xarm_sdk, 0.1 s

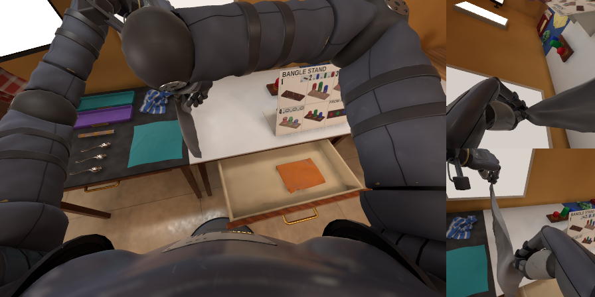R 432 88 1154, 21 38 -90, 88 -48 1, 0, tips 15 44 124, 22 52 126, 5 49 126, -13 47 121, -28 49 109. L 771 142 1162, 59 -7 -81, -30 91 -30, 0, tips 14 -47 123, 22 -52 126, 4 -45 125, -13 -47 122, -28 -49 109. Base. Head -3 58. Camera 120 -3 1403, 53 -3 -85, -5 -100 0
right.set_servo_cartesian([432.2, 88.2, 1154.2, 179.6, -26.0, 61.7])
right.set_gripper_position(0)
right.move_thumb(15.2, 43.7, 124.2)
right.move_index(21.7, 52.0, 126.1)
right.move_middle(4.9, 48.7, 125.9)
right.move_ring(-12.6, 46.6, 121.5)
right.move_little(-28.0, 49.2, 109.3)
left.set_servo_cartesian([771.1, 141.9, 1162.3, -159.6, 30.6, -151.2])
left.set_gripper_position(0)
left.move_thumb(14.1, -46.6, 123.3)
left.move_index(21.6, -52.3, 126.1)
left.move_middle(4.5, -45.5, 124.7)
left.move_ring(-12.7, -47.3, 121.6)
left.move_little(-28.1, -48.6, 109.4)
base.move(0.0, 0.0, 0.0)
head.move(-3.1, 58.0)

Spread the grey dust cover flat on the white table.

right.set_servo_cartesian([431.3, 88.3, 1137.2, 179.6, -25.9, 61.7])
right.move_thumb(21.0, 84.2, 98.7)
right.move_index(18.5, 26.5, 113.0)
right.move_middle(5.0, 34.7, 117.6)
right.move_ring(-12.6, 46.5, 121.5)
right.move_little(-27.5, 49.8, 109.3)
left.set_servo_cartesian([770.3, 142.2, 1145.1, -159.6, 30.6, -151.3])
left.move_thumb(21.5, -84.4, 98.8)
left.move_index(18.6, -26.5, 112.9)
left.move_middle(5.2, -34.4, 117.7)
left.move_ring(-12.7, -47.7, 121.6)
left.move_little(-28.0, -48.5, 109.4)
base.move(-0.1, 0.0, 0.0)
